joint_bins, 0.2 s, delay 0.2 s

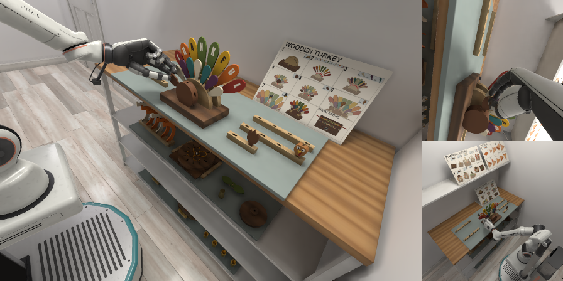R joints -35 -8 137 -123 59 43, 587 89 986, 58 -73 -36, 81 58 13, 11, tips 22 70 171, 30 102 178, 6 102 178, -14 57 94, -30 56 85. Torso joints 364. Base. Camera 245 -550 1297, 54 54 -65, 78 -62 12

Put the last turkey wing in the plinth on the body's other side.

121 126 110 162 127 100 20 128 128 128 128 128 128 128 128 128 128 128 128 128 128 128 128 128 128 128
